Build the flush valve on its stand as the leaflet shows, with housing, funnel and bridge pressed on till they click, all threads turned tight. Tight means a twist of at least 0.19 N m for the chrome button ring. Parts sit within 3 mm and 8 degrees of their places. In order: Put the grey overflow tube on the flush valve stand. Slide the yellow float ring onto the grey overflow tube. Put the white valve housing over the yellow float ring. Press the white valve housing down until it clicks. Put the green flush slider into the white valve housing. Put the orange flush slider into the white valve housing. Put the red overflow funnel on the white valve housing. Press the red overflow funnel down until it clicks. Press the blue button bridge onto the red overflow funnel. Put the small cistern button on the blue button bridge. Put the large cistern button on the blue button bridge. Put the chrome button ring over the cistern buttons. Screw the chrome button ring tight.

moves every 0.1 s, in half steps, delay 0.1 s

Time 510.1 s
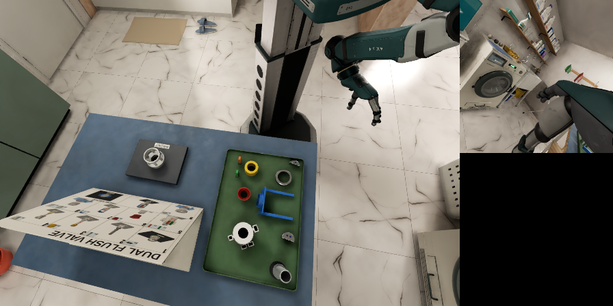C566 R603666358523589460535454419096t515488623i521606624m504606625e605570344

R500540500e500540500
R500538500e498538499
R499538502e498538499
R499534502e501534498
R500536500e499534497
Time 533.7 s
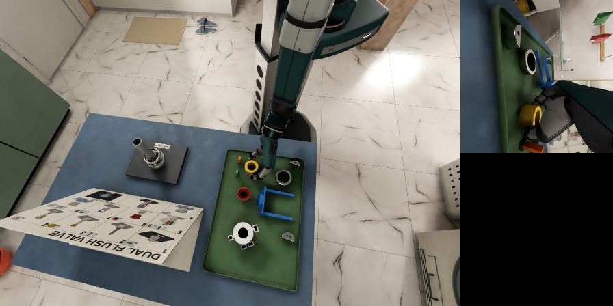C566 R507677315439578488520500402040t515518624i521573626m504573625e535544359

R500428500
R500406500
R499394502
R497392501
R490392500
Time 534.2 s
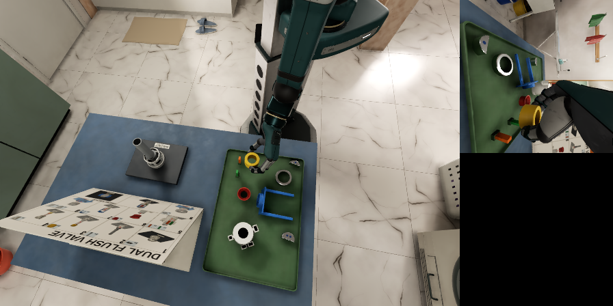C566 R507653315439578487520500402040t515518624i521573626m504573625e544524375

R479398503500504500500
R449418507500510500500
R419440508501516498500
R400468509501520498500
R391490511500520500500
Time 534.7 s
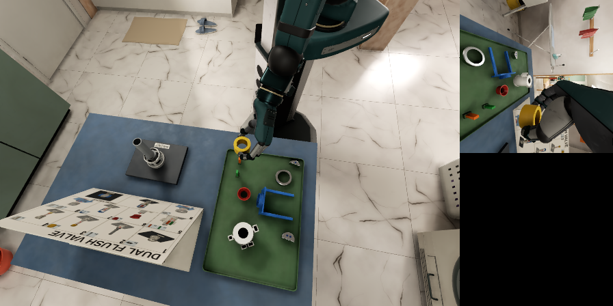C566 R495631316438578493511500401040t515518624i521573626m504573625e547515390

R387500513500520500500
R387500513499520502500
R387500513499518502500
R387500513500518500500
R389500514500516500500
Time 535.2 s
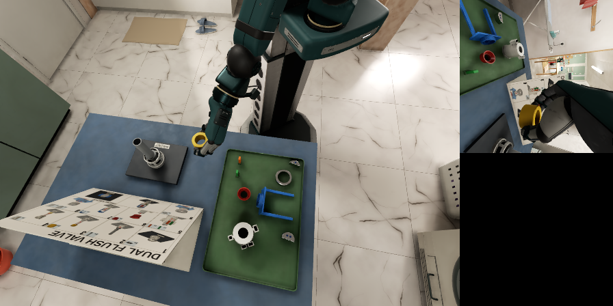C566 R465631320438579505492500400040t515518624i521573626m504573625e535521387

R389500514499516502500
R389502514499514502500
R389502514501514503500
R390502512499514502500t503517497i499489498
R394504513499512502500
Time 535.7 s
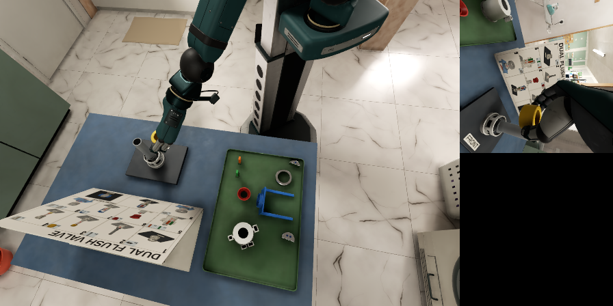C566 R435631323440578514478500402040t515518624i521573626m504573625e521530385

R417508511501508503500
R447512507499506502500
R473510504
hold
hold
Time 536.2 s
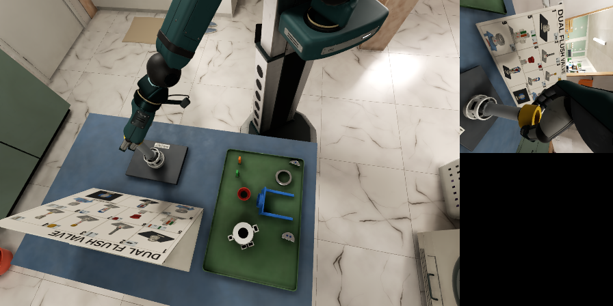C566 R419633325440578517472500404040t517518624i521573626m504572625e515537384

Rt500517497
hold
R501508498503498499500
R501516498
R501520498
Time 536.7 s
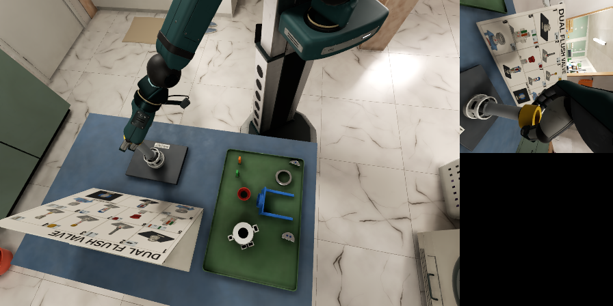C566 R420634325440578518473501404040t516518624i521573626m504572625e514537384

R500518500
R500512500
hold
hold
hold
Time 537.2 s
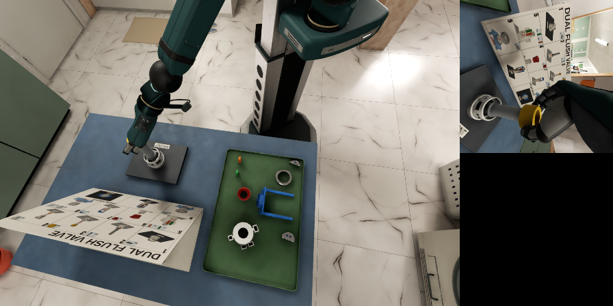C566 R419637325440578518473501404040t516518624i521573626m504572625e513539383

R500520500501500498500
R500544500
R500560500
R501564498
R503564499
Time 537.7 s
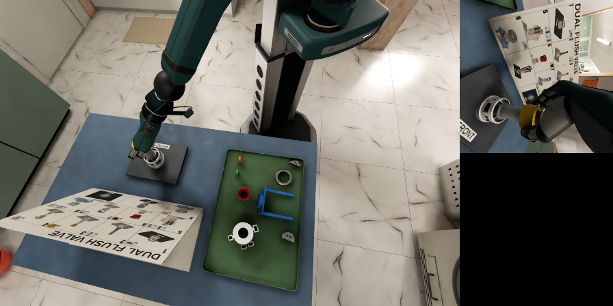C566 R419649325441579518473502404040t516518624i521573626m504572625e509545381

R503558499
R502544501
R500532500t500513498i499492498m501496499
R500516500t500504500i500497500m500499500
Rt500499500i500501500m500501500
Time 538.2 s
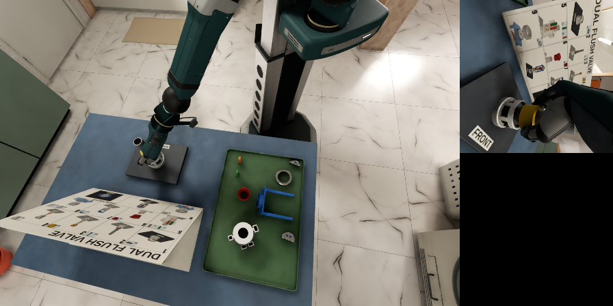C566 R420660325441578518473502404041t516517625i521573626m504573625e506552378

Rt500497500i500503500m500503500
Rt500495500i500505500m500505500
Rt500489500i500513500m500513500
Rt500493500i500510500m500510500
hold
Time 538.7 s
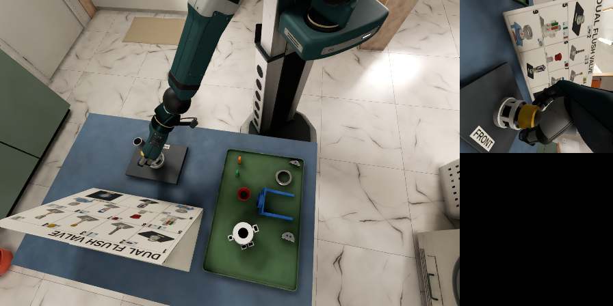C566 R420660325441578518473502404061t516508625i521585626m504584626e506552378

R500496500i500501500
R500480500t500501500
R504462498
R518456488500496500500
R534458472500494500500
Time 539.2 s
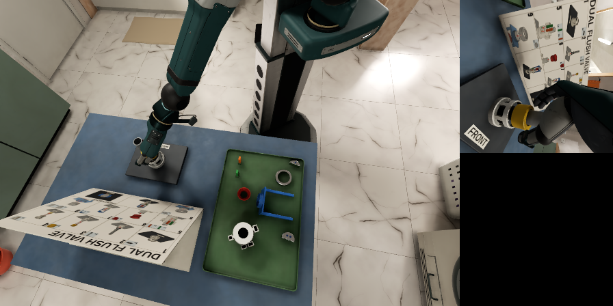C566 R421653324440578517474501404062t516508625i521586626m504585626e509547379

R554462457500488500500
R570464444500486500500t499493500i500506500m500507500
R582472437500482500500t499492500i500508500m500508500
R584480434499482502500
R584488434499482502500
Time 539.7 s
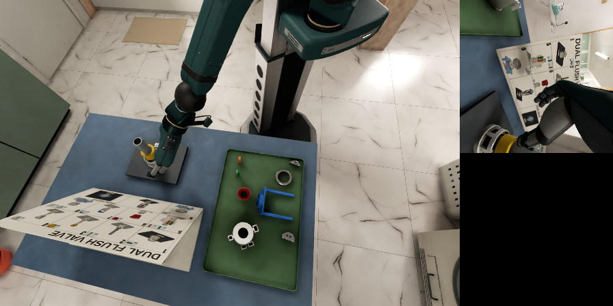C566 R440645309438578509487501401076t515502625i521593626m504592626e519539376

R585492432501480503500
R588496432501480503500
R588500432499480502500
R586500430499480502500
R586502430499480502500
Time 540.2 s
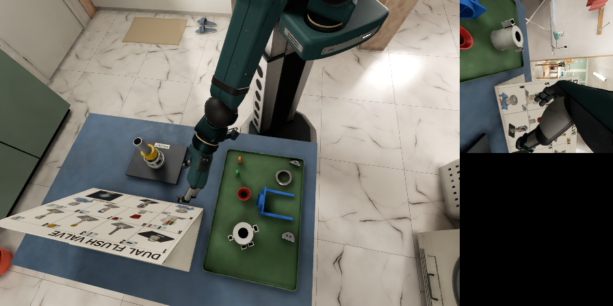C566 R462643290435576497506501400078t515500625i521594626m504593626e529537369

R587506433499480502500
R587512433499480502500
R587520433499480502500
R584528434499482502500
R579536438499484502500
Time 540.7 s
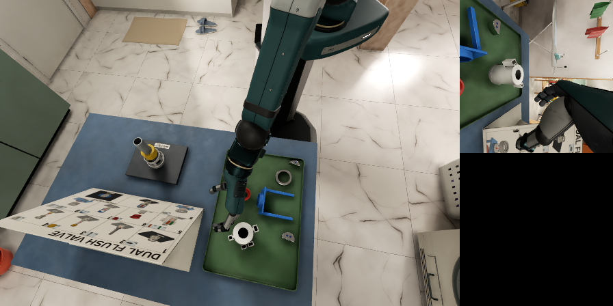C566 R485648272435575485524501403078t515500625i521594626m504593626e537541360

R574544444500484500500
R563542453500488500500
R546532464498492499500
R526518479498496499500
hold
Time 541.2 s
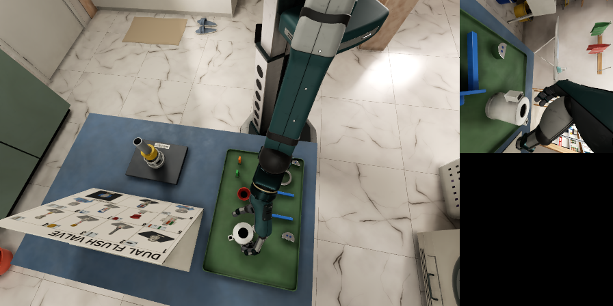C566 R498657261437575478533500406078t515500625i521594626m504593626e541548353

hold
hold
R500512500
R500526500
R500534500
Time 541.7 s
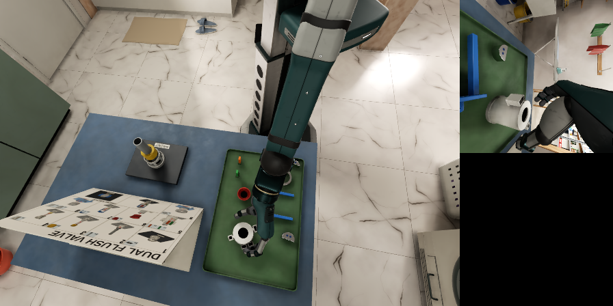C566 R499660261438575478533500406078t515500625i521594626m504593626e540550352

R500532500
R500520500
hold
hold
Rt501503500i500497500m500495500
hold
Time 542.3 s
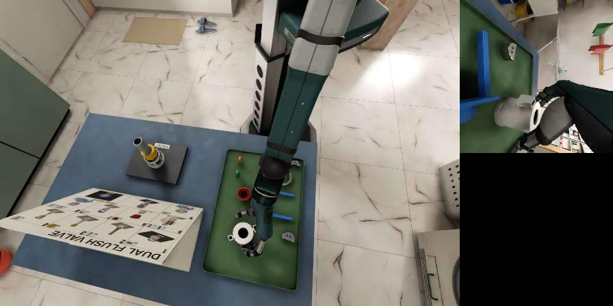C566 R498664261438575478533500406078t515500625i521593626m504593626e540553350

Rt500503500m500495500
Rt500503500i500497500m500495500
Rt500504500m500495500
Ri500497500m500495500
Rt500503500i500497500m500495500
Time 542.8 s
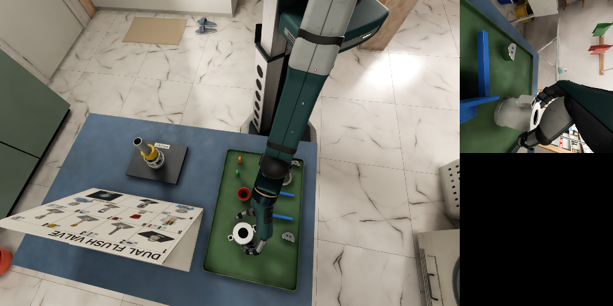C566 R498664261438575478533500406066t515506625i521589626m504585626e540553350

Rt500503500i500497500m500495500
Rt500503500i500497500m500495500
Rt500504500i500497500m500500499
Ri500496500m500501500
Rt500504500
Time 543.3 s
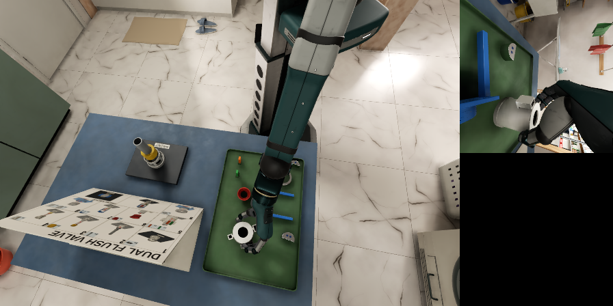C566 R498664261438575478533500406057t515510625i521584626m504581625e540553350

Rt500499500i500496500
Rt500498500i500496500
Rt500506499i500497499m500497499
Rt501514499i500493499m500495499
Rt501520498i500491499m500493499
Ri500490499
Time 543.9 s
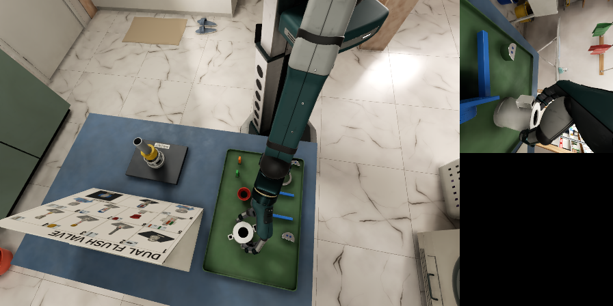C566 R498664261438575478533500406053t515513624i521581625m504580625e540553350

Rt501519498i500488499m500491499
Rt501519497
hold
R500498500
R500482500
R500458500
R500430500
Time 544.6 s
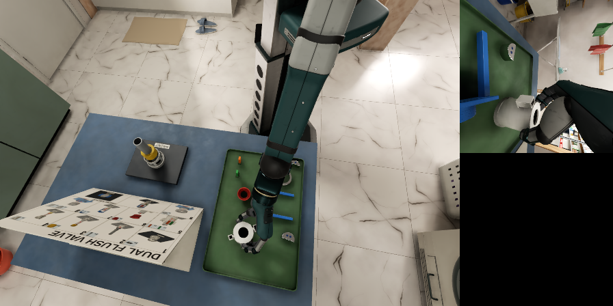C566 R498662261438575478533500406052t515513624i521580625m504579626e540551352

R500410500
R500402500
R499398502
R496398502
R490400508500502500500
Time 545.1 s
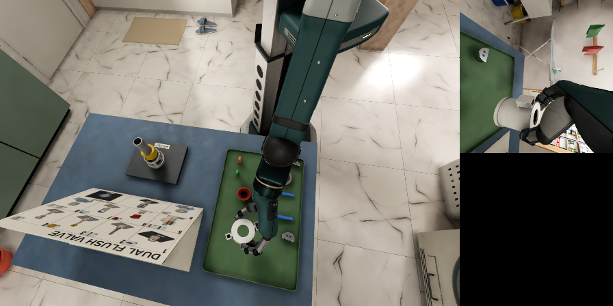C566 R499637261437575478533500406052t515513624i521580625m504579626e544535362

R471410521500506500500
R451428539500510500500
R435456553500514500500
R423480559500516500500
R418494563502516501500
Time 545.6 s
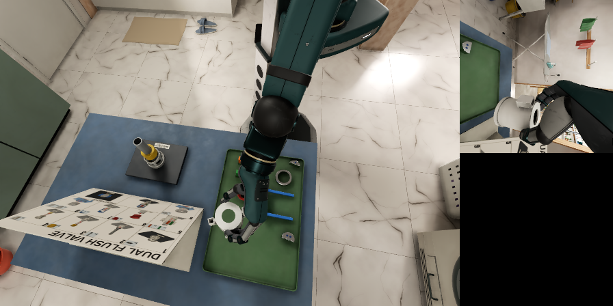C566 R487618271436575483525500403052t515513624i521580625m504579626e543526372

R416498563502518501500
R416500566500518500500
R416500566500518500500
R416500566500518500500
R417500565500518500500
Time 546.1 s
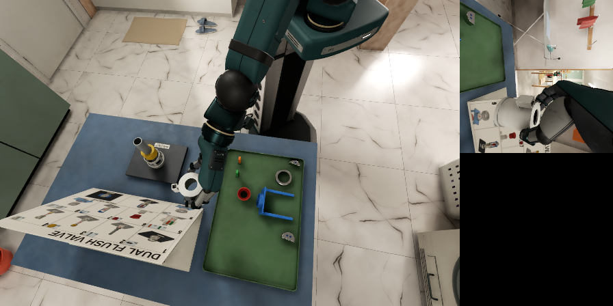C566 R465618288434575494509500400052t515513624i521580625m504579626e536525378

R416498566500518500500
R416498566500518500500
R417500565500518500500
R416500566502518501500
R418500567502516501500
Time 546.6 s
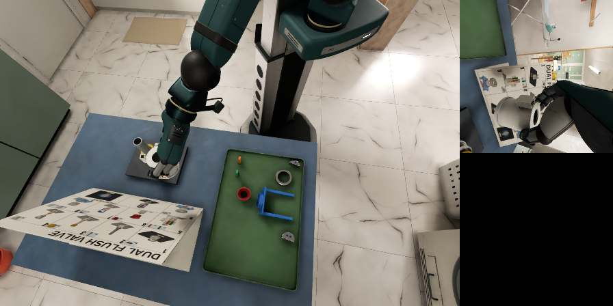C566 R443618305434575505492500400052t515513624i521580625m504579626e529527383

R419498566500516500500
R420500564500516500500
R424502562500516500500
R441508547499512502500
R461512532499508502500
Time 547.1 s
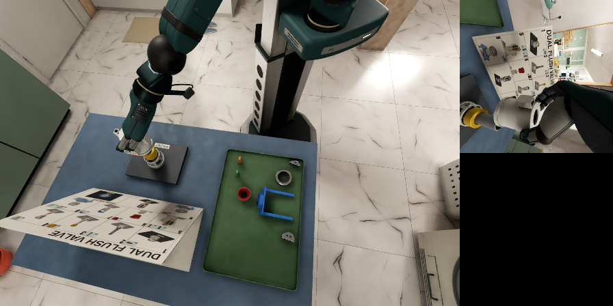C566 R423618322436575515477500403052t515513624i521580625m504579626e520530387

R482508516
hold
hold
R501500503
Rm501491497
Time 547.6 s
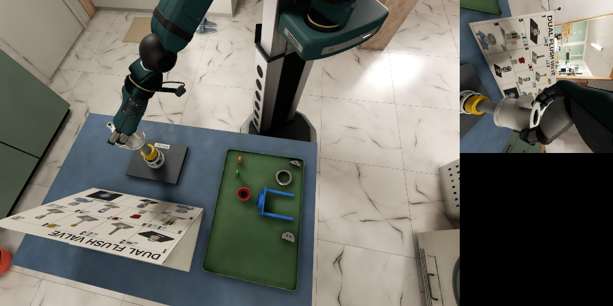C566 R419620325436575516475500403052t515513624i521580625m504579626e519531387

hold
R500510500
R500530500
R500546500498502499500
R500552500
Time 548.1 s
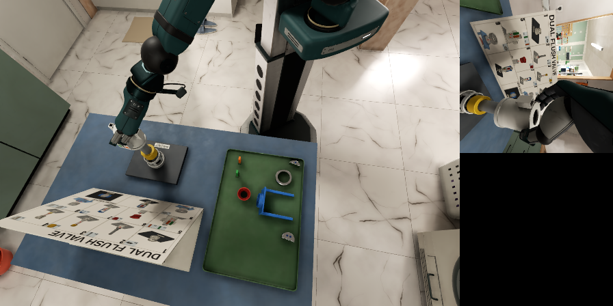C566 R419624325436575517475500403052t515512624i521580625m504579625e517533386

R500550500
R500548500
R500536500498502499500
R500518500
hold
